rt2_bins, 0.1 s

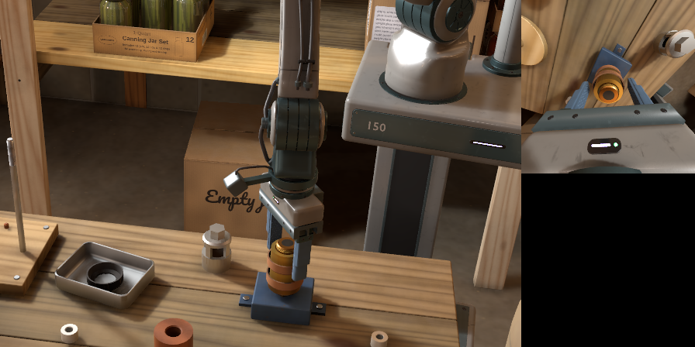R 557 -144 97, 0 0 -100, -76 -65 0, 71. Base. Camera 1580 41 879, -83 -19 -52, -25 97 5

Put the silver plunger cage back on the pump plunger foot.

0 128 128 138 128 128 130 90 128 128 128
